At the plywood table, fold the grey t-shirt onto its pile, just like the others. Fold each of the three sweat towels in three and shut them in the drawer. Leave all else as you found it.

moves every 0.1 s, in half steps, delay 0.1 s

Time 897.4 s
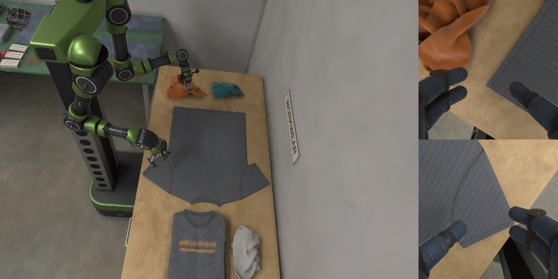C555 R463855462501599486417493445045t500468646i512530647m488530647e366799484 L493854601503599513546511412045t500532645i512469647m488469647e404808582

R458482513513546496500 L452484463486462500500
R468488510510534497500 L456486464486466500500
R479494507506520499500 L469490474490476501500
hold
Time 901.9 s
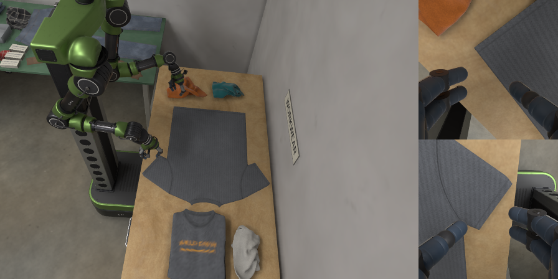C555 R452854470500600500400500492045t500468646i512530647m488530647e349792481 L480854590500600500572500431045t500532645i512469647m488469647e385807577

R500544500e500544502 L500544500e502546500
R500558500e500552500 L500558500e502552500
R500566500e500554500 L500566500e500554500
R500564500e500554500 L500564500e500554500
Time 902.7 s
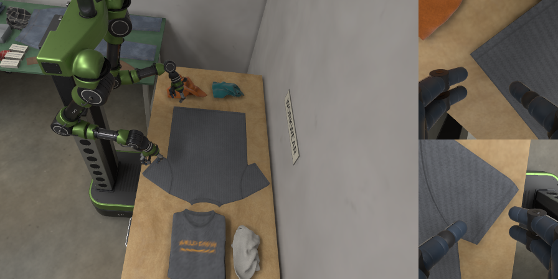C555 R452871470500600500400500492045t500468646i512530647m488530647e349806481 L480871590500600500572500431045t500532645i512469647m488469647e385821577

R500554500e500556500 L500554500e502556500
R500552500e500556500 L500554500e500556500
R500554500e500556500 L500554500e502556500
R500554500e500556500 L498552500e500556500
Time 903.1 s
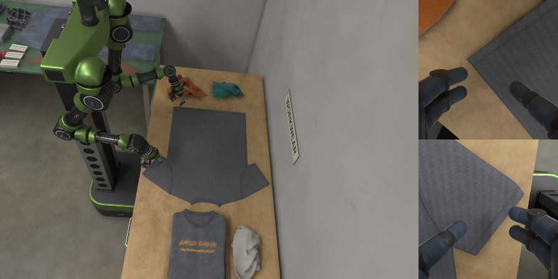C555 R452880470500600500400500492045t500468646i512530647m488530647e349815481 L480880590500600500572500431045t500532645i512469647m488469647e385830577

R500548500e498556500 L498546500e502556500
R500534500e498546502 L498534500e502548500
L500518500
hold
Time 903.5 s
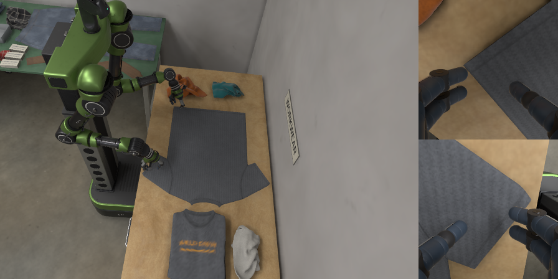C555 R452887470500600500400500492045t500468646i512530647m488530647e349824481 L480887590500600500572500431045t500532645i512469647m488469647e385839577

hold
hold
R498506500 L500508498
R498512498 L504514497
R498520498 L507520495
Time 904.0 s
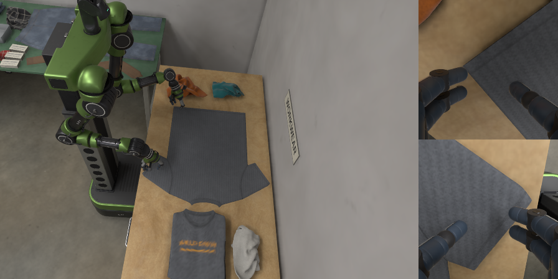C555 R452888470500600500400500492045t500468646i512530647m488530647e349826481 L480888590500600500572500431045t500532645i512469647m488469647e386841577

R498524498 L509524493
R500528498 L509526493498500502500
R498528498 L509528493
R498526498 L509526493
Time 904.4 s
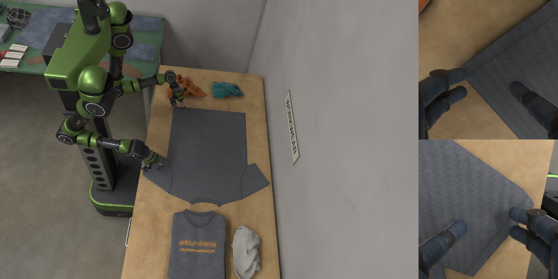C555 R452891470500600500400500492045t500468646i512530647m488530647e350826481 L481891589500600500572500431045t500532645i512469647m488469647e386841577

R498522498 L507522495
R500514500 L504514497
R500508500 L502508498
hold
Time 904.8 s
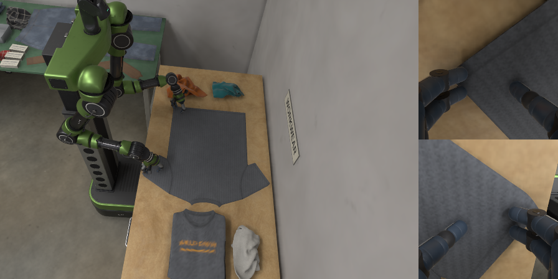C555 R452895469500600500400500492045t500468646i512530647m488530647e350826482 L483895588499600499572500431045t500532645i512469647m488469647e387841578

hold
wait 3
R500502500 L498502500
R500506500 L498506500
hold
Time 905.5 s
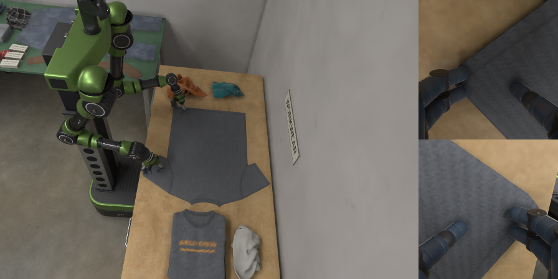C555 R452895469500600500400500492045t500468646i512530647m488530647e350826482 L483896588499600499572500431045t500532645i512469647m488469647e387841578

L500504500
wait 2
R502504500t500505500i500495500m500495500 L500504498t500496500i500505500m500505500
R504504501 L503504496
R506504501t500505500i500495500m500495500 L505504495t500496500m500505500
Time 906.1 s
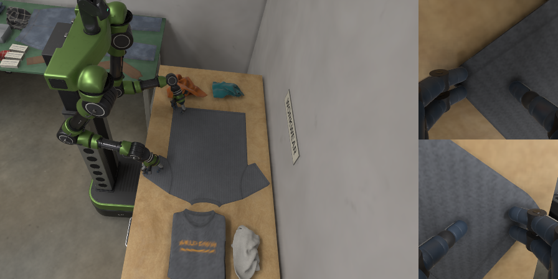C555 R452896469500600500400500492044t500469646i512530647m488530647e350826482 L483896588499600500573500431044t500531645i512470646m488470647e387841578

R506504501t500505500i500495500m500495500 L505504495t500496500i500505500m500505500
R506504501t500505500i500495500m500495500 L505504495t500496500m500505500
R506504501t500505500i500495500m500495500 L505504495t500496500i500504500m500505500
R506504501t500505500i500495500m500495500 L505504495t500496500i500504500m500505500
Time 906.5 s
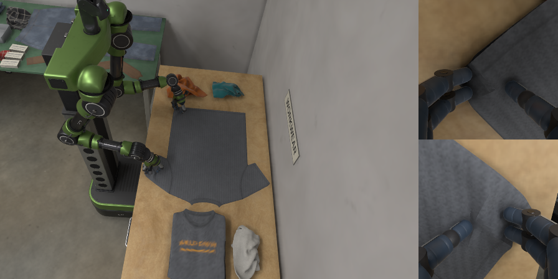C555 R453896469500600500400500492033t500474646i512524647m488524647e351827481 L484896588500600500572500431034t500527645i512475646m488476647e388841578

R506504501t500505500i500495500m500495500 L505504495t500496500i500504500m500505500
R506504501t500505500i500495500m500495500 L505504495t500496500i500504500m500505500
R506504501t500506500i500495500m500495500 L505504495t500496500i500504500m500505500
R504504501t500506500i500495500m500495500 L505504495t500496501i500504501m500505500
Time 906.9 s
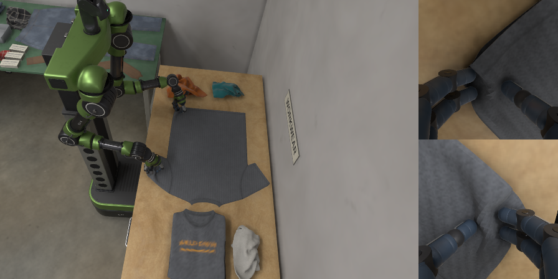C555 R454896470500600500400500492022t500479646i512519647m488519646e352828481 L484896587500600500572500431025t500522645i512479646m488482647e388841579

R504504501t500506500i500495500m500495500 L505504495t500496501m500505500
R504504501t500506500i500495500m500495500 L505504495t500496500i500504500m500505500
R506504501t500506500i500495500m500495500 L505504495t500495500i500505500m500505500
Rt500506500i500495500m500495500 Lt500495500i500505500m500505500
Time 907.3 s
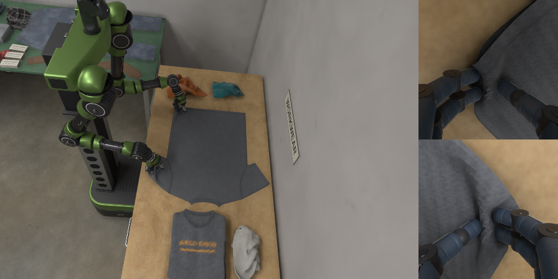C555 R455896470500600500400500492011t500485646i512513647m488513646e353828480 L485896586500600500573500431016t500518646i512482646m488487647e389842579

Rt500506500i500495500m500495500 Lt500495500m500505500
Rt500506500i500495500m500495500 Lt500495500i500504501m500506500
Rt500506500i500495500m500495500 Lt500495500i500504501m500506500
R496506499t500501500i500494500m500494500 Lt500495500i500505500m500506500
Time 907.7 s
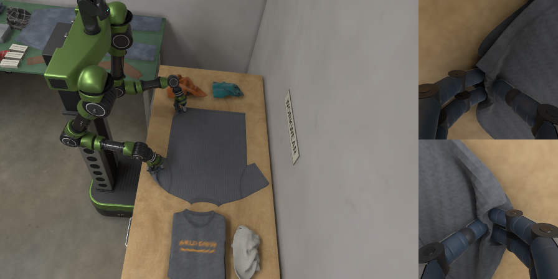C555 R456896470501600500400501492000t500491646i512508647m488508647e354829480 L486896586500600499572500431006t500513646i512487646m488492647e389842579

Rt500501499i500493499m500493499 Lt500494500i500505500m500506500
Rt500503499i500495499m500495499 Lt500494500i500505500m500505499
Rt500515493i500490495m500491495 Lt500499499i500505500
Rt500525487i500483491m500483491 Li500506500m500504499
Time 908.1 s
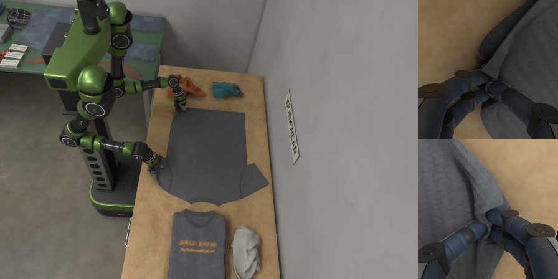C555 R456896470501600500400501492000t500490647i512505648m488506648e354829480 L486896585500600499572500431000t500510647i512492647m488496648e389842579

Rt500532481i500477487m500478487 Li500506500
Rt500531481i500478487 Lt500493497i500504498m500507497
Lt500482492i500510494m500514493
Lt500473485i500517490m500521488
R498504500 Lt500471482i500520488m500523486
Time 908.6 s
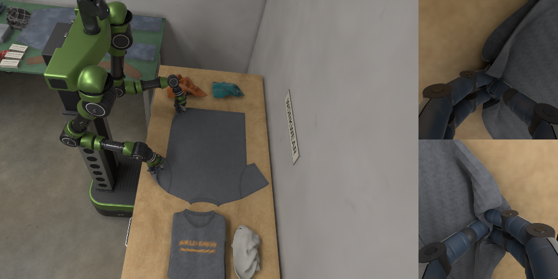C555 R456896470501600500400501492000t500492646i512504647m488505647e354829480 L486896586500600499572500431000t500509645i512497646m488498647e389842579

R498500500 L500502500
R498494500 L500498500t500472483
R500482500 L500492500i500519489
R504470501500498500500 L502486500
R510458499 L504480501500498500500
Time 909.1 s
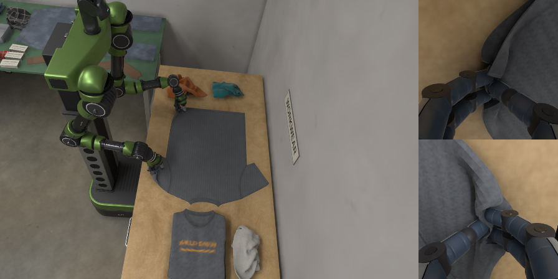C555 R456894470500600500400500492000t500492646i512504647m488505647e354829480 L486896585499600499572500431000t500509645i512497646m488498647e389842579

R516450500500496500500 L504476501
R522446499 L506474501500496500500
R526444499500496500500 L508474499500496500500
R531442498500496500500 L508474499500494500500
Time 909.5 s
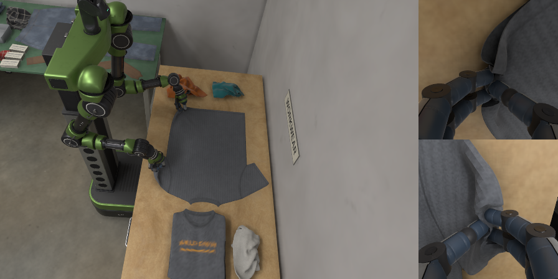C555 R459887470500600500400500491000t500492646i512504647m488505647e355830480 L487892586499600499573500432000t500509645i512497646m488498647e390842580

R533442498500496500500 L510474499500494500500
R540436499500494500500 L512472500500492500500
R549432498500494500500 L518470500500492500500
R559426498500494500500 L522468499500490500500
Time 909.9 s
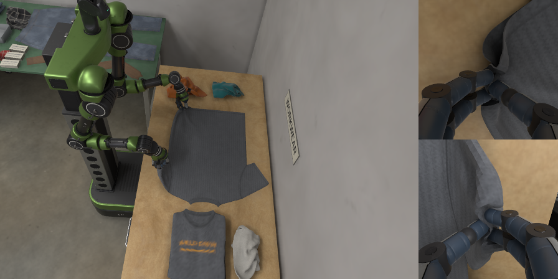C555 R465877469500600500401500488000t500492646i512504647m488505647e361833479 L489888585499600499576500435000t500509645i512497646m488498647e391842580

R567426497500494500500 L526466500500488500500
R575428498500492502500 L529468498500486500500
R579434499500492502500 L533472498500484500500
R583446497500492500500 L533476498500484500500
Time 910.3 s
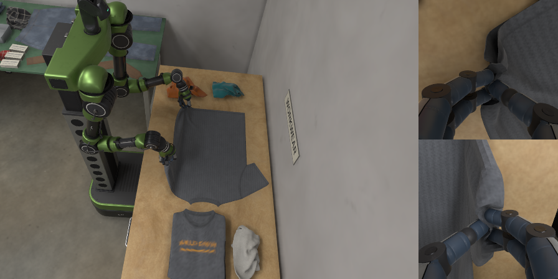C555 R476865469500600500401500484000t500492646i512504647m488505647e375839476 L493882585499600499580500440000t500509645i512497646m488498647e395843581

R585460497500492500500 L533482498500484500500
R585476497 L533488498502484500500
R587488498502494502500 L533494498502484502500
R589498496501494506500 L534498501501484506500
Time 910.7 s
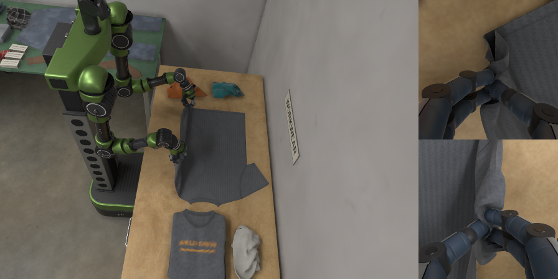C555 R490859469500600500402499480000t500492646i512504647m488505647e394843474 L499880585499600500585501448000t500509645i512497646m488498647e400843582

R593506496501492508500 L534500501501484508500
R597512497500492512500 L536500499500484512500
R597518497500494514500 L536500499502484514500
R591522496500494514500 L534500499502484514500
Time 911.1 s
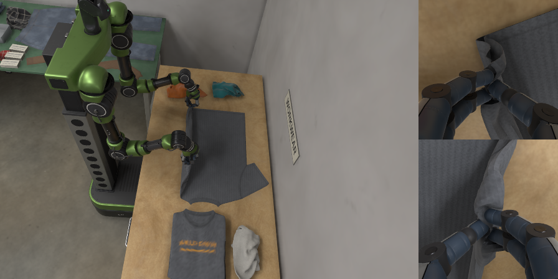C555 R505861468494600500403494476000t500492646i512504647m488505647e412843472 L504880585494600500589505456000t500509645i512497646m488498647e407843583

R577524496500496512500 L528502500502486512500
R557520498501496508500 L520500499501490510500
R536514499 L512500500501494506500
R518506500
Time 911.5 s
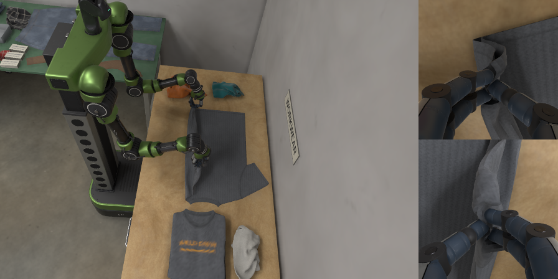C555 R517864468486599500404487474000t500492646i512504647m488505647e427840471 L509880585486599500592512462000t500509645i512497646m488498647e416843584

R506502501500500500500
hold
hold
hold
hold
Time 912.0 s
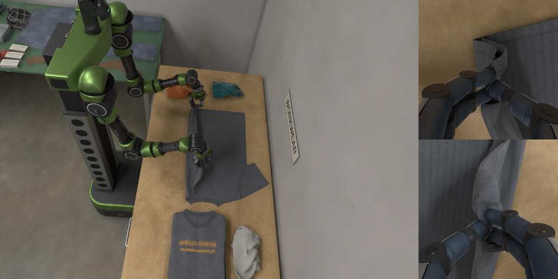C555 R519865468486599500404487474000t500492646i512504647m488505647e430840471 L510880585486599500592513463000t500509645i512497646m488498647e417843584

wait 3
R504502501500498502500 L500500500500500502500
R512508500 L502502500499498504500
R522520499501498506500 L506504501501498506500
R531530498501498508500 L510508499501498508500
R536536499501498510500 L512510500501498510500
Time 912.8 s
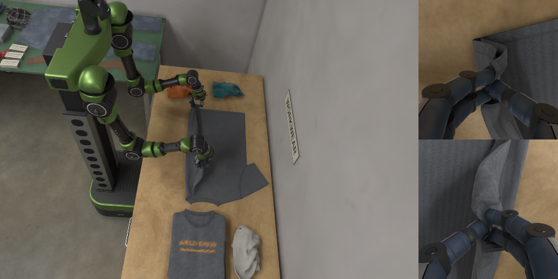C555 R520866468485599500405485473000t500492646i512504647m488505647e432839470 L510881585484599500592515464000t500509645i512497646m488498647e419843584

R536538499501498510500 L512514500501498510500
R534540499501498510500 L512514502501496510500
R530542500501500510500 L510516501501496510500
R526542500501500508500 L508518501501496510500
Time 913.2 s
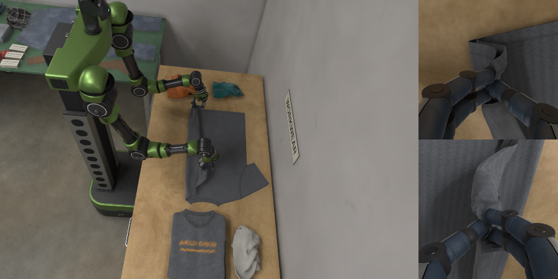C555 R526873468479598501406480472000t500492646i512504647m488505647e438837470 L512883585478598500591520465000t500509645i512497646m488498647e423842585

R524544499501500508500 L508518499503496510500
R522546499501500506500 L508522501503496510500
R520548499499500506500 L508524501503496510500
R518550498499500506500 L508526501501496510500
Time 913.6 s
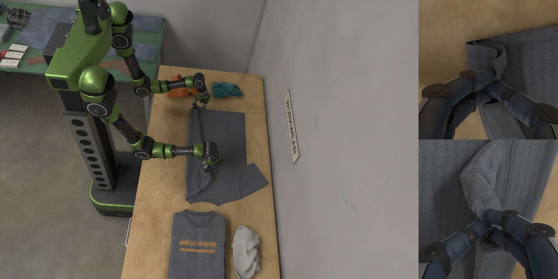C555 R531880468473596501408475472000t500492646i512504647m488505647e444834469 L514886585472596500591526467000t500509645i512497646m488498647e428841585

R516548500499500506500 L506526501501496510500
R512540500 L504522501501498508500
R508532499500500502500 L502518500501498506500
hold
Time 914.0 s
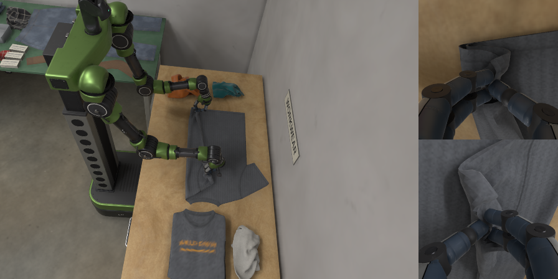C555 R534888468470595501409471472000t500492646i512504647m488505647e448832469 L515890585467594500590532469000t500509645i512497646m488498647e431840585

R500508500500500500500
hold
hold
hold
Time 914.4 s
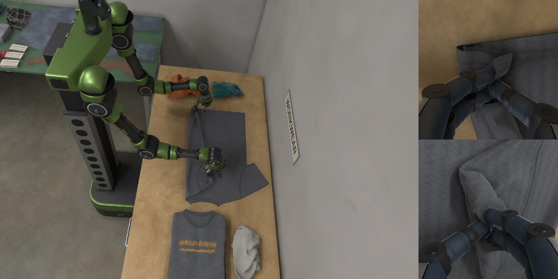C555 R534891468469595501409471472000t500492646i512504647m488505647e449832469 L515892585465594501589533470000t500509645i512497646m488498647e432840585

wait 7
R498500500501500496500t500529482i500479488 L498500500501500496500t500473484m500522487
R498500500501500492500t500519489i500488493m500488493 L498500500499500490500t500483490i500509494m500512492
R498502500500500486500t500498497i500507498m500506498 L498500500500500482500t500502498i500491499m500491499
R498504500499500480500t500482500i500520500m500519500 L498502502499502476500t500517500i500479500m500477500
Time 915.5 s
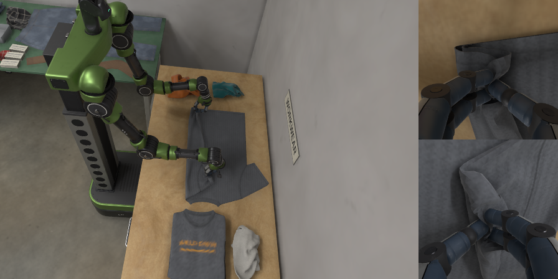C555 R534891468471596501408473472000t500493646i512505646m488506647e448832469 L515892585468595500590531470000t500508645i512496646m488497646e431840585

R500506500499500476500t500479500i500522500m500521500 L498502502500502472500t500520501i500477501m500477500
R502506500500500474500t500482501m500518501 L498504502498502471500t500517502m500481501
R506506499500500474500t500493500i500507500m500508500 L500504502498502471500t500507501i500493501m500492500
R508506499499500476500m500502500 L503504504498502473500m500498500
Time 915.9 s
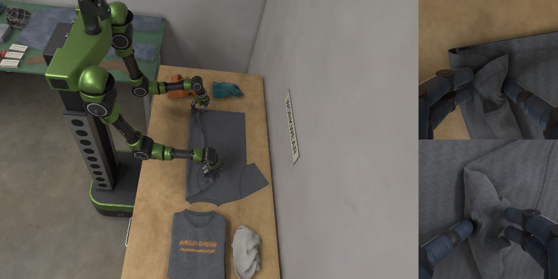C555 R535892468484599501405485472036t500473645i512526646m488526646e442835470 L516893585483598500594517469036t500527645i512474646m488475647e424842585

R508504499499500478500m500499500 L505504505499502476500
R510504499499500480500 L507502505499500478500
R516504498498500482500 L509502505501500480500t500499500
R522504499498500482500 L513502508500502482500
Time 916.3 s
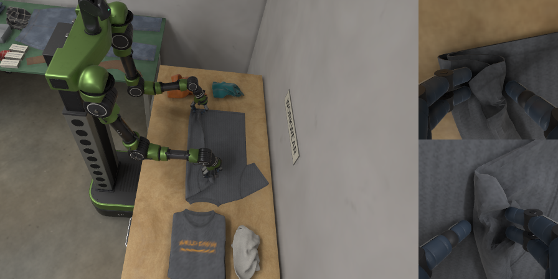C555 R537893467496600500404497472037t500472645i512526646m488526646e436837470 L517893586496600500595504468037t500528646i512474647m488474646e417843584

R527504498500500484500 L517504508500502484500
R531504498500500484500 L521504509500502484500
R533502496500500488500 L523502509500502488500
R535502497499500490500 L525502509499502490500
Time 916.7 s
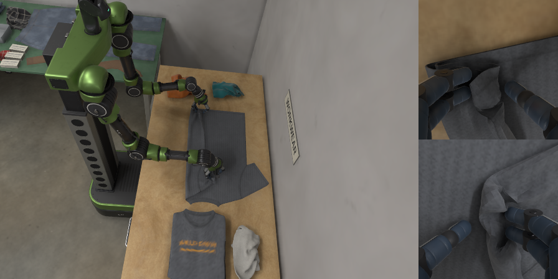C555 R542894467505600500404505472037t500472645i512526646m488526646e436838470 L520894587505600500594495467036t500527646i512474647m488474646e415843584

R535500497 L525500511
R537500497 L525500511
R539498497 L525498511
R541498497 L527498512
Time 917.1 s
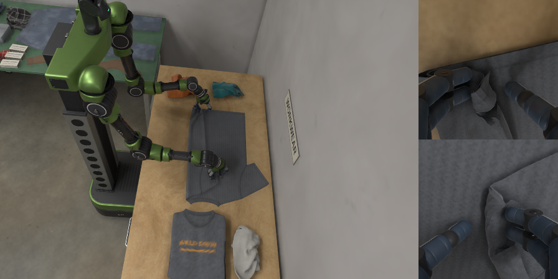C555 R548894467508600500404508472037t500472645i512527646m488526646e440836470 L525894589508600499594492466036t500527646i512474647m488474646e417843585

R541498497 L527498512
R541498497 L527500512
R537498497 L527498512
R535498497i500499501 L527498510
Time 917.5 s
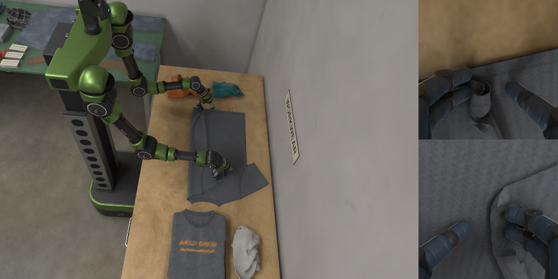C555 R555894466508600500404508472037t500472645i512527646m488526646e447833469 L529894591508600500594492466036t500527646i512474647m488474646e422842585

R527498498 L525498509
R520496499m500500501 L523496507
R516490500 L522490505500500502500
R514484500 L522484503
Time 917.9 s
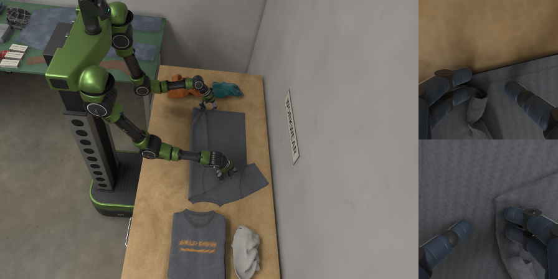C555 R560894466508600500404508472037t500472645i512526647m488527647e452830469 L533894592508600499594492466036t500527646i512474647m488474646e426841586

R510474499m500499500 L522474503499500506500
R508464499 L520466501501500508500
R506456499 L520458501501500510500
R504452499 L518458500501500510500
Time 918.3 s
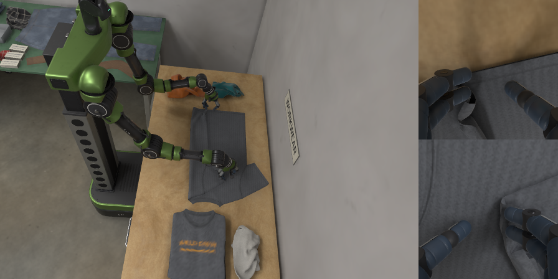C555 R562890466508600500404508472036t500472645i512526647m488526647e454829468 L537890593505600499594495466036t500527646i512474647m488474646e431840587

R502458500 L514462502501500508500
R500468500 L508472501501500506500
L504482501
R498490500 L502490500500500502500
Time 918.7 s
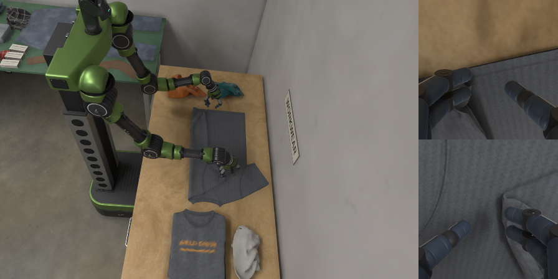C555 R562884466509600500404508472036t500472645i512526647m488526647e454829468 L539885593500600500594500466036t500527646i512474647m488474646e437838587

hold
hold
L498498500
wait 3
L496498499
hold
hold
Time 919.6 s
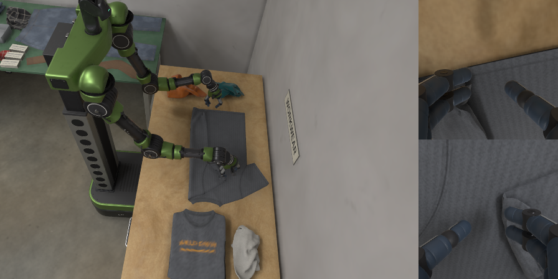C555 R562883466509600500404508472036t500472645i512526647m488526647e454829468 L540884593500600500594500466036t500527646i512474647m488474646e438838588

hold
R492500501t500496500i500504499m500504499 L493498495500498500500
R488502500500500502500t500493500i500507499m500507499 L485500492
R478508501i500507500 L474502486500496502500
R474510500499500504500m500504500 L464506483500496502500
